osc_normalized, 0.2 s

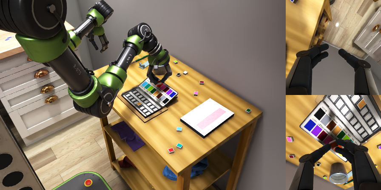R 551 -59 73, 0 0 -100, -73 68 0, 11, tips 0 -15 145, 12 16 147, -12 11 146. L 501 381 66, 0 0 -100, -35 94 1, 25, tips 0 22 145, 12 -20 146, -12 -20 146. Base. Camera -32 -770 771, 43 63 -65, 79 -61 -6

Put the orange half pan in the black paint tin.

[-0.185, 0.082, -0.066, -0.004, -0.001, 0.224, 1.00, 0.000, 0.000, 0.000, 0.000, 0.000, 0.000, 0.000, 0.000, 0.000, 0.000, 0.000, 0.000, 0.000, 0.000, 0.000, 0.61, 0.000, 0.000, 0.000, 0.000, 0.000, 0.000, 0.000, 0.000, 0.000, 0.000, 0.000, 0.000]
